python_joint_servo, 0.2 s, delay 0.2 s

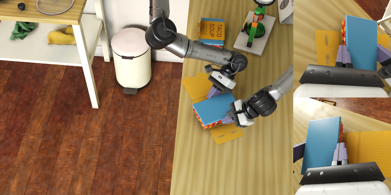R joints 67 -2 -112 86 33 -106 -28, 474 24 44, 59 -47 -65, -74 -65 -20, 0. L joints 71 29 -102 71 -58 42 -48, 587 87 48, 0 -64 -76, -92 -30 24, 0. Torso joints 463. Base. Camera 1450 -71 1354, -58 -10 -81, -13 99 -3
right.servo_j([1.171, -0.028, -1.954, 1.508, 0.578, -1.844, -0.481])
right.gripper.move(0.000)
left.servo_j([1.240, 0.502, -1.782, 1.236, -1.009, 0.726, -0.832])
left.gripper.move(0.000)
torso.move(0.463)
base.move(0.000, 0.000, 0.000)

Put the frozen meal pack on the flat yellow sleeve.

right.servo_j([1.173, -0.029, -1.957, 1.497, 0.561, -1.823, -0.484])
right.gripper.move(0.001)
left.servo_j([1.224, 0.492, -1.774, 1.234, -0.995, 0.737, -0.846])
